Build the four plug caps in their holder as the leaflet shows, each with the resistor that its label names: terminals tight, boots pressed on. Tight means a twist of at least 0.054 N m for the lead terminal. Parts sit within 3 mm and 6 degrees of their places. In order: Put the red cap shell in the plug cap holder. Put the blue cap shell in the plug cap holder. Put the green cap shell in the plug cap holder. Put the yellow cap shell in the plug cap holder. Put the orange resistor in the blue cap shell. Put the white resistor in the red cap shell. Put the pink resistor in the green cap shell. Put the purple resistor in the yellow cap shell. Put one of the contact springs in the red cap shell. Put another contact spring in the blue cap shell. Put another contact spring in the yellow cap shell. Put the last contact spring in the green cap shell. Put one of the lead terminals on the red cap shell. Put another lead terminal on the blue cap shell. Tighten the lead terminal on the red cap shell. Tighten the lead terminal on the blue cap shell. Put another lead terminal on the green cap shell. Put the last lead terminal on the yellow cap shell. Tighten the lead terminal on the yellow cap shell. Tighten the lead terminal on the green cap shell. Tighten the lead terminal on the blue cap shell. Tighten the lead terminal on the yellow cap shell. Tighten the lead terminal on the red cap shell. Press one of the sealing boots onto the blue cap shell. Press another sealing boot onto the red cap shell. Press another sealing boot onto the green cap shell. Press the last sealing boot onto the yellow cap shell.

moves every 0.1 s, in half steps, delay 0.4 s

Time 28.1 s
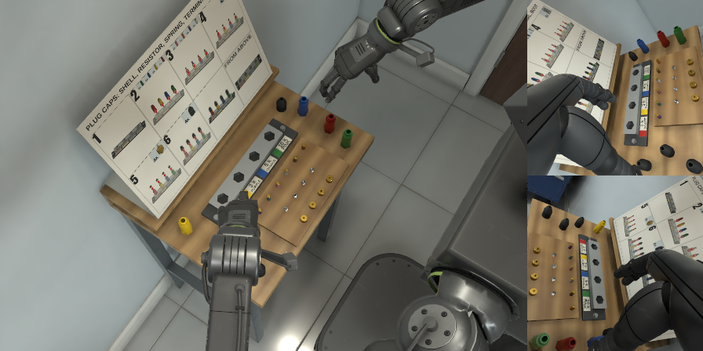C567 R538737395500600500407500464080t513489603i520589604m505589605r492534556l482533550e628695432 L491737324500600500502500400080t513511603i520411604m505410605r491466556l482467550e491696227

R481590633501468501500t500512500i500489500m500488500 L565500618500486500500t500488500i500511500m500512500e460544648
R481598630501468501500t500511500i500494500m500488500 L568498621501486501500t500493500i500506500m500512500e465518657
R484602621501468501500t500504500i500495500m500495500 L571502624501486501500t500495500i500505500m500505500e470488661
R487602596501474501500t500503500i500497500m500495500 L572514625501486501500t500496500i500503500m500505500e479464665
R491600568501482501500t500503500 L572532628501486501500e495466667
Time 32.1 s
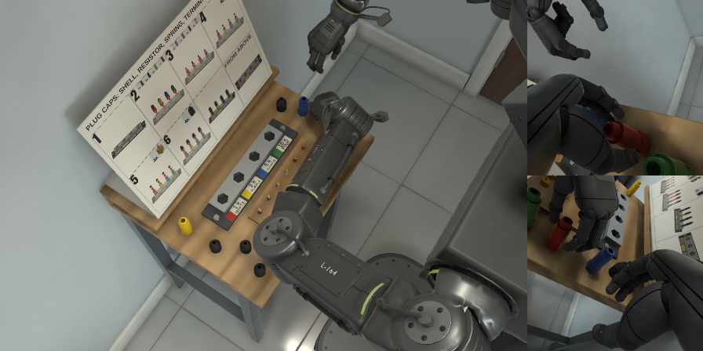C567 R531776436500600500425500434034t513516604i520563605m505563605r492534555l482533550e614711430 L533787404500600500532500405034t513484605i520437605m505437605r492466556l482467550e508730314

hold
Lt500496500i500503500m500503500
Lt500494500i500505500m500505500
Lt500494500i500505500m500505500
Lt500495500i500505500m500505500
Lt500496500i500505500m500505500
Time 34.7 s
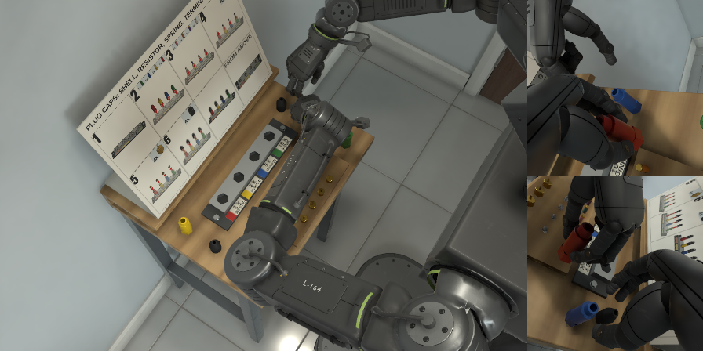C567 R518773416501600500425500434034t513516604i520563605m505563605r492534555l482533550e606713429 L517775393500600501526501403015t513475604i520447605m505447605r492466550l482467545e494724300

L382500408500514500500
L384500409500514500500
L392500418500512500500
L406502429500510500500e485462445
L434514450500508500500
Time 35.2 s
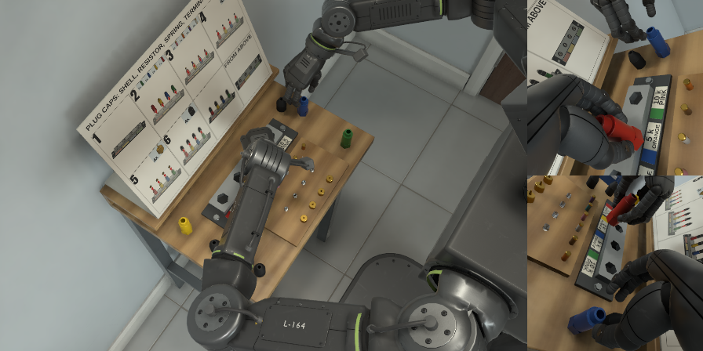C567 R518777415500600500426500433034t513516604i520563605m505563605r492534555l482533550e605715428 L492775374500600501516501401015t513475604i520447605m505447605r492465548l482465544e483716278

L462524470
L483528486
L496524493
hold
L501506499
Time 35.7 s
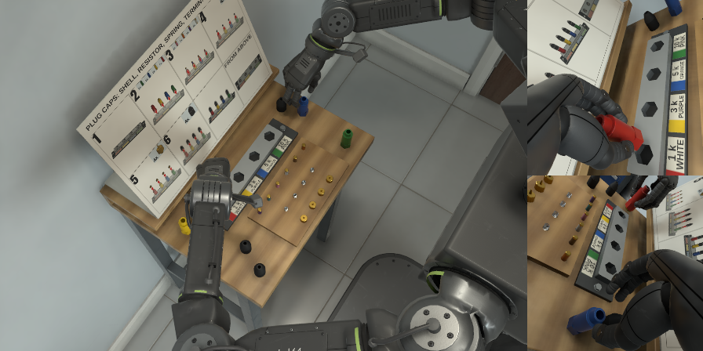C567 R518777415500600500426500433034t513516604i520563605m505563605r492534555l482533550e605715428 L474777361500600501508501400015t513475604i520447605m505447605r492465548l482465544e481710266

hold
hold
hold
hold
hold
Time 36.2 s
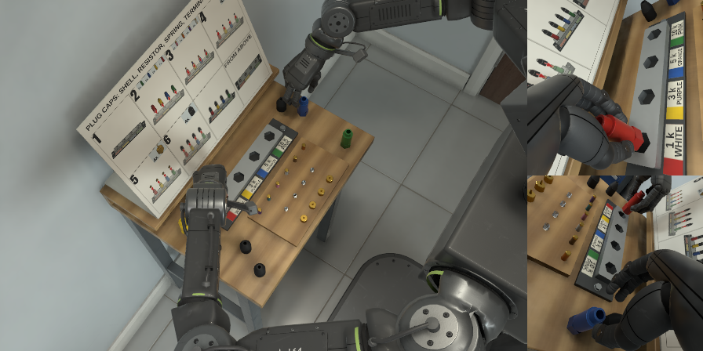C567 R518777415500600500426500433034t513516604i520563605m505563605r492534555l482533550e605715428 L473781360500600501508501400015t513475604i520447605m505447605r492465548l482465544e481712266

L504498499
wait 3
R501514499e493500498
R503530500500502500500
R504540499
R504540499
R504538499
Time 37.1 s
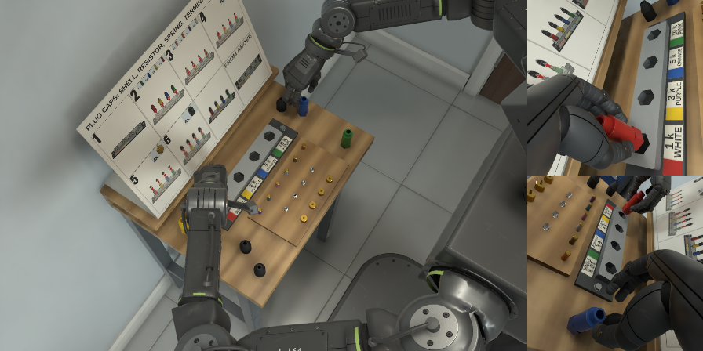C567 R518777415500600500426500433034t513516604i520563605m505563605r492534555l482533550e605715428 L474781360500600501508501400015t513475604i520447605m505447605r492465548l482465544e481712266

R501532499 L503498500
R501526499
R501520499500500500500
R501512499
hold
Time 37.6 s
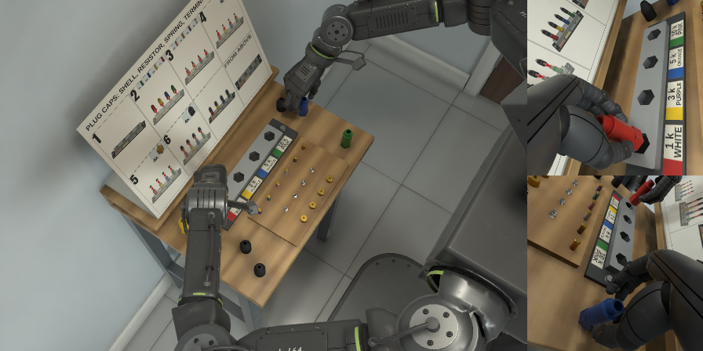C567 R518786415500600500425500434034t513516604i520563605m505563605r492534555l482533550e604718426 L474781360500600501508501400015t513475604i520447605m505447605r492465548l482465544e481712266

Lt502492498
hold
hold
Rt500504500i500496500m500495500
hold
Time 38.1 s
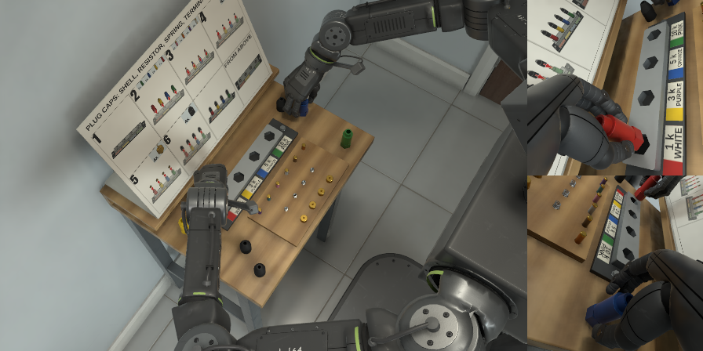C567 R518788415500600500425500434034t513516604i520563605m505563605r492534555l482533550e603719425 L474781360500600501508501400015t513475604i520447605m505447605r492465548l482465544e481712267

Rt500504500i500496500m500495500
Rt500504500i500496500m500495500
Ri500496500m500495500
Rt500504500i500496500m500495500
Rt500504500i500496500m500495500
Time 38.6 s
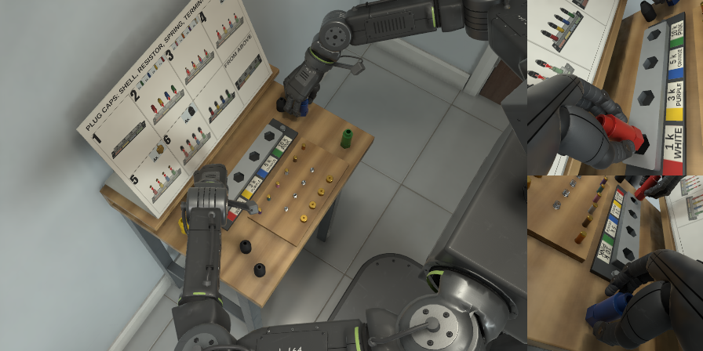C567 R518788415500600500425500434026t513520604i520559605m505558605r492534555l482533550e603719425 L474781360500600501508501400015t514475604i520446605m505447605r492465548l482465544e481712267

Rt500504500i500496500m500495500
R501490499t500499500i500495500m500500499
R501474499t500504499i500499500m500498499 Lt500492498
R501450499t500509497i499498499m500497498r500501498l500500498
R501428499t500509498i499500499r500500497
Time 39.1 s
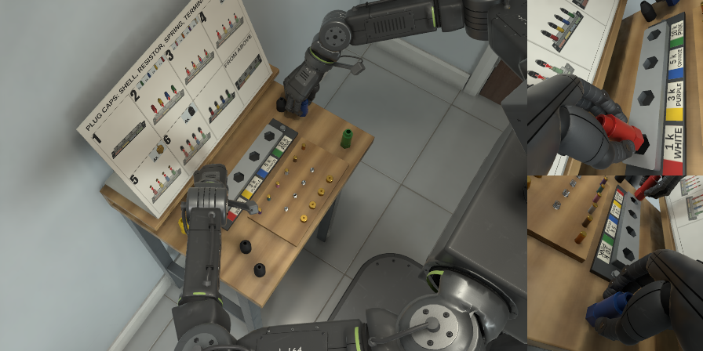C567 R518788415500600500425500434017t513523605i520554605m505552606r492534555l482533550e603719425 L474781360500600501508501400015t514475604i520446605m505447605r492465548l482465544e481712267

R497428491500504500500t500506499i500498499l500500498
R485448479500510500500i500497499m500496499r500500498l500500498
R464472457500524500500t500506499i500496499r500500498
R436488428500538500500l501501498e455502494
R415494407500550500500t501507498r500501498
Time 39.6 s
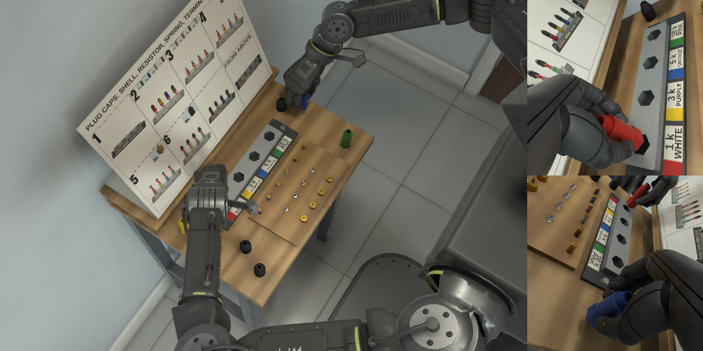C567 R518778415500600500425500434016t513524604i520554605m505552605r492534553l482533548e605715428 L474781360500600501508501400015t513475604i520447605m505447605r492465548l482465544e481712267

R401496390499558501500t501508498m500495498
R401496387499560501500r500501498l500501499
R407496396500556503500
R428504417500544503500t500508498l500501499
R453516446500530503500
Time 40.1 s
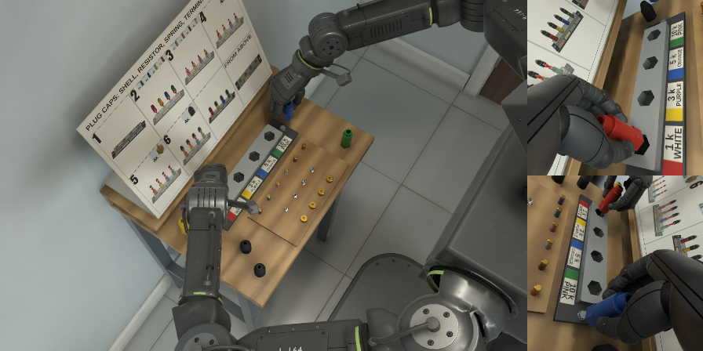C567 R505775401501600500410501457015t513524604i520553605m505552605r492534550l483534545e596716426 L474781360500600500508500400015t513475604i520447605m505447605r492465548l482465544e481712267

R478524471500516503500
R492526489
R500520494
hold
R503504500
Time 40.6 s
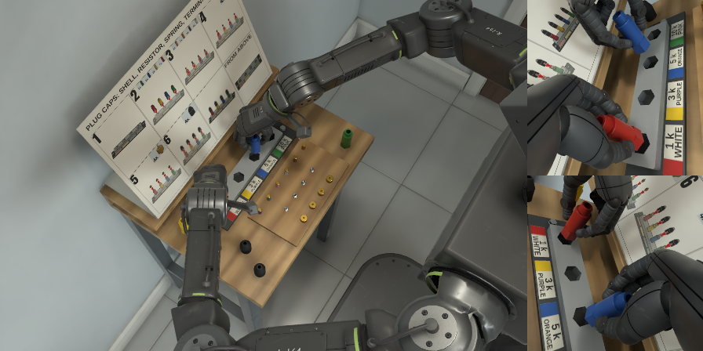C567 R491777385501600499401501485015t513524604i520553605m506552605r492535549l482535544e582723417 L474781360500600501508501400015t513475604i520447605m505447605r492465548l482465544e481712267

hold
hold
hold
hold
hold
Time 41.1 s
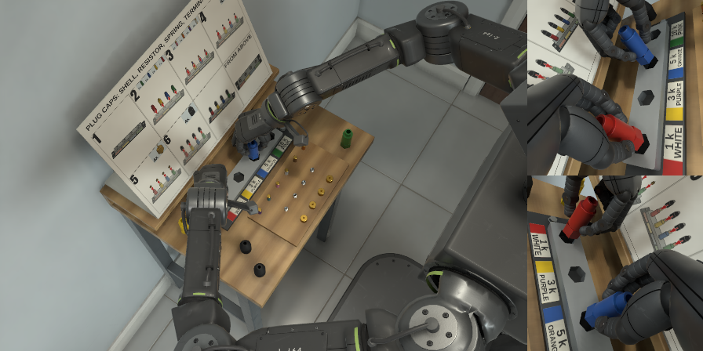C567 R490780385500600499401500486015t513524604i520553605m506552605r492535549l482535544e582725416 L474781360500600501508501400015t513475604i520447605m505447605r492465548l482465544e481712266

R503498500
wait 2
R503498500
hold
Lt499492498i500504499
hold
R503502500501500510500 L501500496508498503500
R508506500502500525500 L502506493523496509500
R513508499504500535500 L504508490532494513500
R514508497504498538500 L506508489535494513500
R511508497502498531500 L506508492528496512500
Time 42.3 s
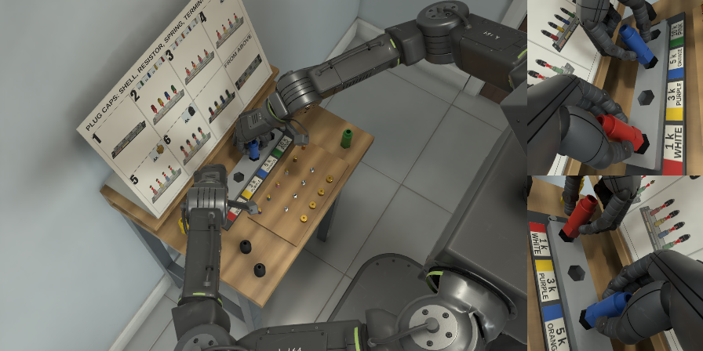C567 R490780385500600499401500486015t513524604i520553605m506552605r492535549l482535544e583725416 L474781360500600501508501400015t512475604i520447605m505447605r492465548l482465544e481712266

R507512499 L503512494t502492498
R504512499 L503512497
R503510500 L501510499
R506504500 L503504494
R513502499 L506502489
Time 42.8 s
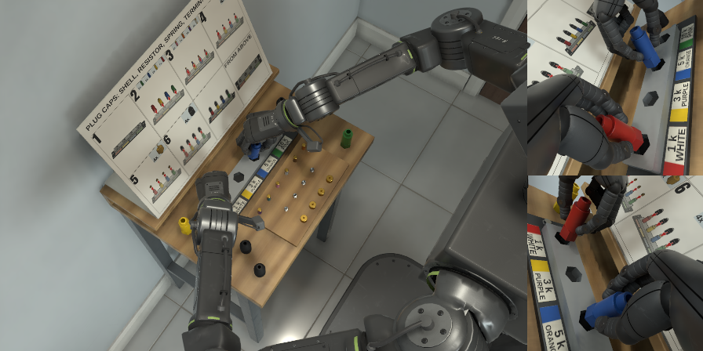C567 R491782385478597501404478485015t513524604i520553605m506552605r492535549l482535544e593731416 L474782359492598521511521403015t512475604i520447605m505447605r492465548l482465544e485719258

R513500499500500497500 L507500487497500497500
R509500497499500490500 L506500494490500496500
R500500500499500479500 L501500501480500491500
R493502501498500469500 L498504507473500487500
R489504500499500467500 L496506510470500487500
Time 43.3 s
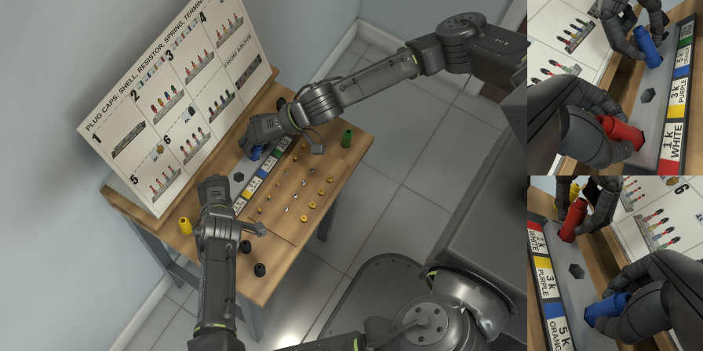C567 R492784385476597501404477485015t513524604i520553605m506552605r492535549l482535544e594732415 L474784358491597522511523403015t513475604i520447605m505447605r492465548l482465544e486720256

R487504501498500472500e442470498 L497506511473500487500
R489502500499500479500 L498502510480500491500
R494500500
hold
hold
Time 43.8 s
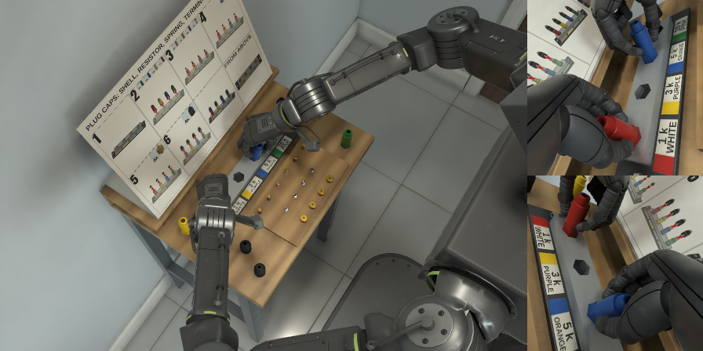C567 R492784385492600500401493485015t513525604i520553605m506552605r492535549l482535544e585727416 L474785359499600507512507401015t513474604i521446605m505447605r492465548l482465544e482715264

hold
L501498501
hold
R501502499 L503502500
R501506499 L501506499
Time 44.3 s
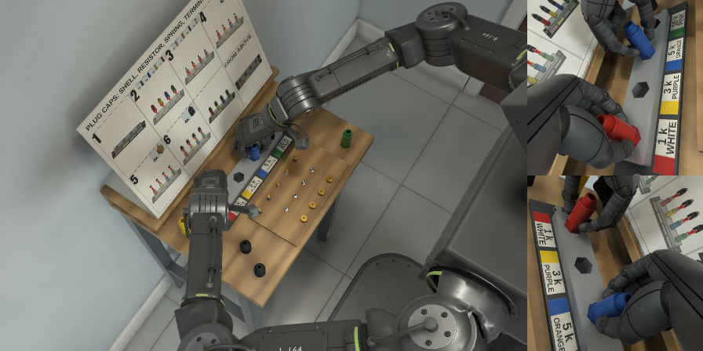C567 R491785385500600500401500485015t513525604i520553605m506552605r492535549l482535544e582725416 L474785359502600501512500401015t513474604i521446605m505447605r492465548l482465544e482714267

R501506499 L501508499
R501506499
hold
L503500500
hold
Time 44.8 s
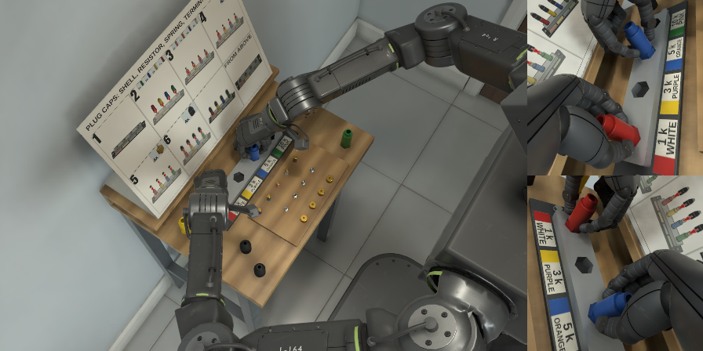C567 R491786385500600500401500485015t513525604i520553605m506552605r492535549l482535544e582726415 L473786360502600501512501401015t513474604i521446605m505447605r492465548l482465544e482714267

hold
Rt500504499i499498500m500497499 Lt500496500i499502500m500502500
Rt500499500i500499500m500499500 Lt500499500i500499500m500499500
Ri500501500m500501500 Lt500501500
Rt500499500i500502500m500502500 Lt500501500i500498500m500498500
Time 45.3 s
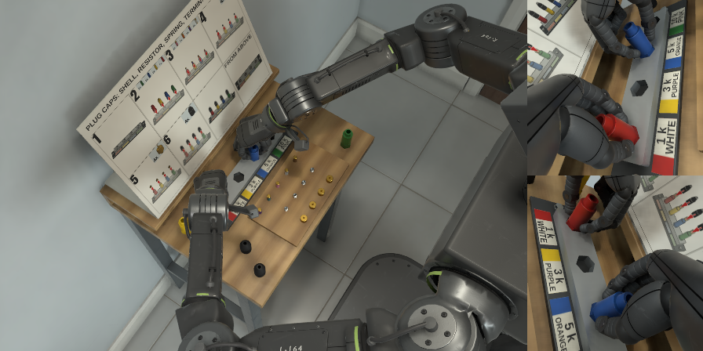C567 R491786385500600500401500485015t513525604i520553605m506552605r492535549l482535544e582726415 L473787360502600501512501401015t513475604i521446605m505447605r492465548l482465544e482715268

Rt500498500i500503500m500503500 Lt500502500i500498500m500498500
Rt500497500i500503500m500503500 Lt500503500i500497500m500497500
Rt500493500i500507500m500509500r500500502l500499502 Lt500507500i500494500m500493500r500501502l500500501
Rt500495500r500499504 Lr500501504
Rr500500503 Lr500501503l501502503
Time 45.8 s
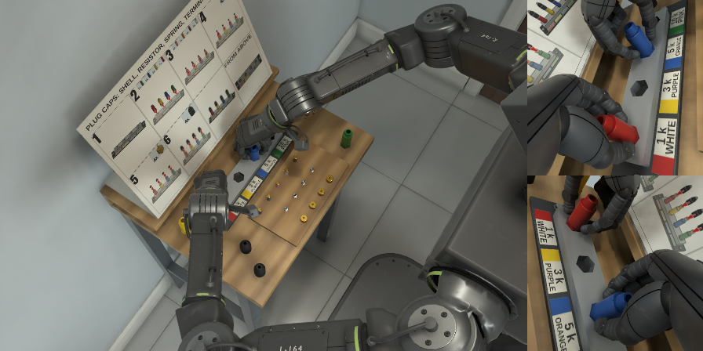C567 R491786385500600500401500485020t513522605i520555605m506554605r492535549l482535544e582726415 L473787360502600501512501401019t513477605i520444605m505445605r492465548l482465544e482715268

Rr500500503l500500501 Lm500498500l500501503
Rl500500501 Lr500500502
Rl500500501 Ll500500501
R503490500r500500502l500500501 L501490499i499499500l500500501e496490504
R503474500l500500501 L501474499r500500502l500500501
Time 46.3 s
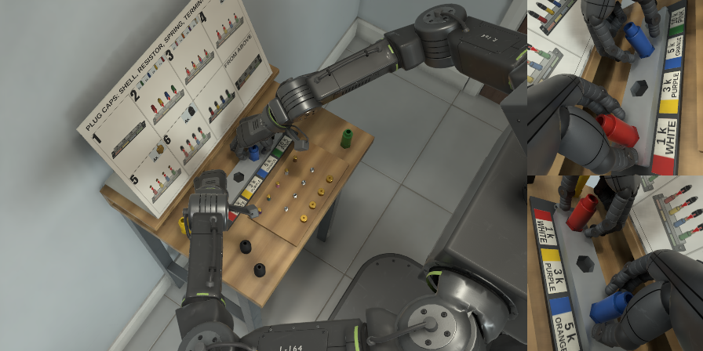C567 R491786385500600500401500485033t513517605i520562605m506563606r492534553l482534546e582726415 L473787360502600501512501401032t513483605i520438605m506438605r492466552l482467547e482715268

R503450500l500500501 L501450499l500500501
R501424499r500499501l500499502 L503424497l501501502
R506418500 L497418494500508500500
R516434502500502500500 L487434487500520500500r500500501
R541460508500506500500 L472460474499540501500
R576482512499510499500 L454480461499560501500
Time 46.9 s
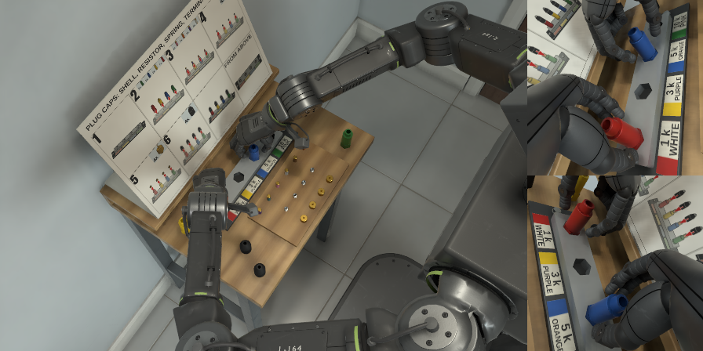C567 R491781385500600500401500485034t513516605i520562605m506563606r492534555l482534548e583723417 L473782360502600501512501401033t513484605i520437605m506437605r492466555l482467549e481711266

R609494517499512499500 L441490451499578501500
R634498523500516500500 L436494445501588501500
R650500525501518499500 L441496448503588500500
R657500526501518499500 L447498454504578501500
R651502526500518497500e634458520 L462506464503560500500
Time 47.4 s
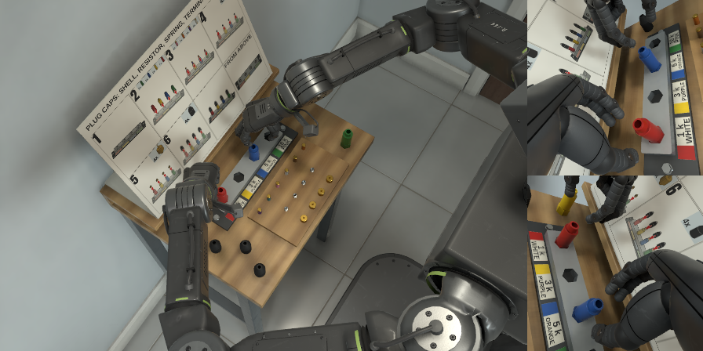C567 R498771387499600500401499489034t513516605i520562605m506563606r492533556l482533550e592720423 L467772355501600499488499401034t513484605i519437605m506437605r492466556l482467550e479706263

R640502523499516499500 L476518476501536501500
R614510517499512499500 L489526489499518501500
R578520511499508499500 L496526496
R545528506 L500520497
R520530503
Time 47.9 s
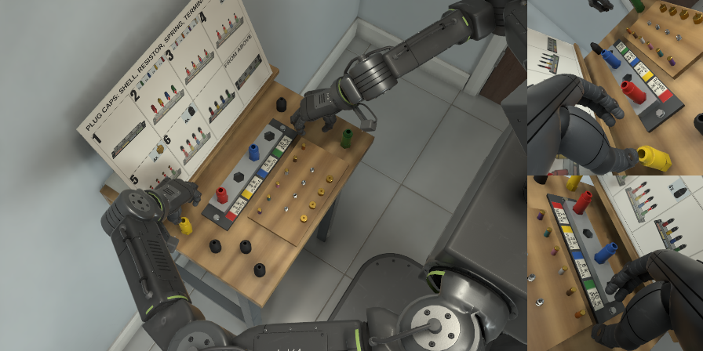C567 R529771392499600501400499502034t513516605i520562605m506563606r492533556l482533550e621714428 L456772345500600500438501422034t513484605i519437605m506437605r492466556l482467550e480709270

R508522500
hold
R503504497
hold
hold
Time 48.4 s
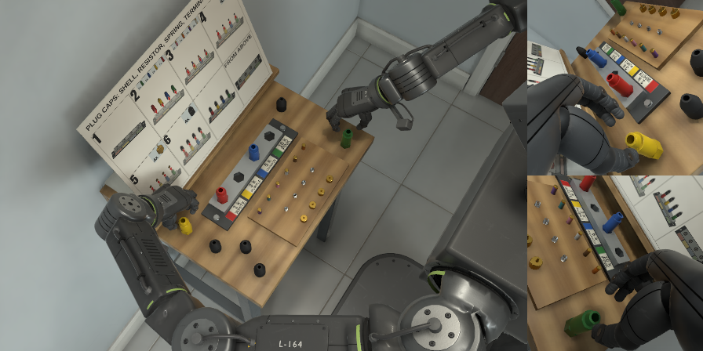C567 R541775395500600500400500506034t513516605i520562605m506563606r492533556l482533550e630712427 L455776344500600500434500425034t513484605i519437605m506437605r492466556l482467550e481711273

hold
hold
hold
R500500497
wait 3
R501514499 L501516499
R501530499 L501532499
R501540499501502499500 L501542499501500499500
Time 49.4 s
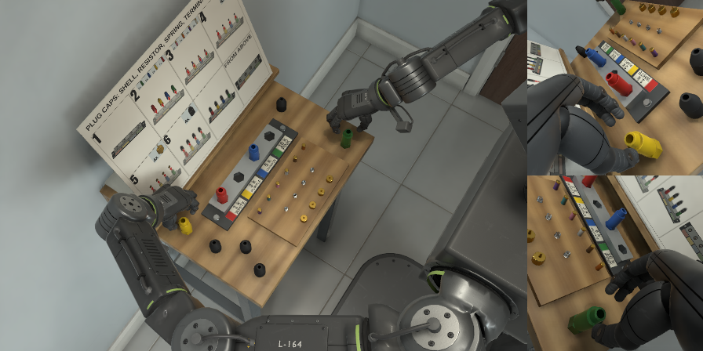C567 R542777394500600500400500506034t513516605i520562605m506563606r492533556l482533550e629712427 L455776344500600500434499425034t513484605i519437605m506437605r492466556l482467550e481711273

R501542499 L501542499
R501538499 L503538497
R503534497 L503534497e505512520
R504528499 L501528499
R501522499 L501520499
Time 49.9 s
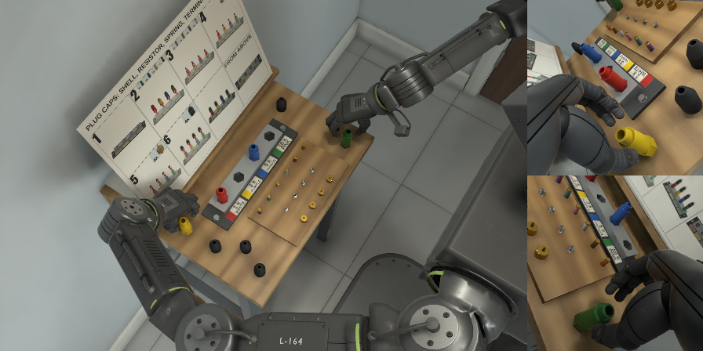C567 R541782394500600500400500507034t513516605i520562605m506563606r492533556l482533550e629715426 L455782344501600500434500425034t513484605i519437605m506437605r492466556l482467550e482714276

L501512499
hold
hold
hold
hold
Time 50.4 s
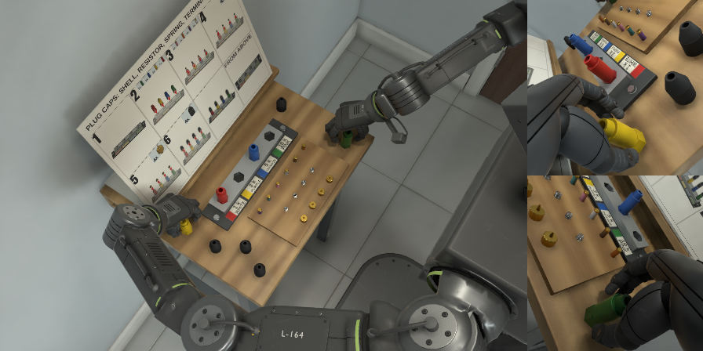C567 R542788394501600500400501507034t513516605i520562605m506563606r492533556l482533550e628718425 L455788344501600500434501425034t513484605i519437605m506437605r492466556l482467550e483716278

Rt500505500i500494500m500494500 Lt500495500i500505500m500505500
hold
Rt500505500i500494500m500494500 Lt500495500i500505500m500505500
Rt499505500i500494500m500494500 Lt500495500i500505500m500505500
Rt499504500i500494500m500494500 Lt500495500i500505500m500505500
Rt500504500i500494500m500494500 Li500505500m500505500
Rt500499500i499499500 Lt499500500i500505500m500503500
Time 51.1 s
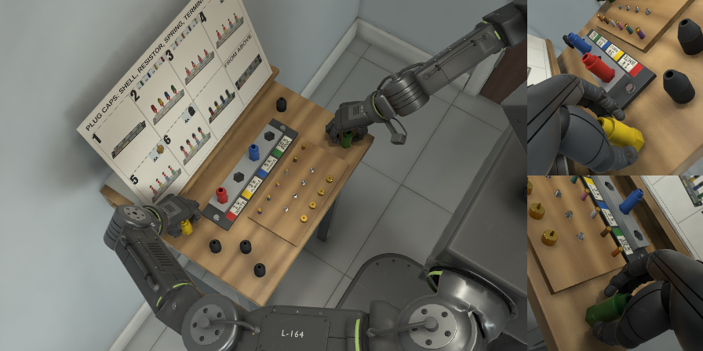C567 R542788394501600500400501507024t513520605i520557605m506558606r492533556l482533550e628718425 L455789344500600500434500425025t513480605i519441605m505442605r492466556l482467550e483716278

Rt501506499i499498499m499498499r500500499 Lt500498499i500501499m500501499
Rt501510497i499497498m499497498r500500497l501500498 Lt500492498i500502499m500502499r500500499l500500499
R501500499m500498498 Lt501489497i500502499m500503499r500500497l500500498
R501492499t500510498i499495499m500496499r500500497 L501490499t501491498
R501476499t500508498i499494499m500495498r500500498l500500498 L501476499i499504499m499504498l501500498
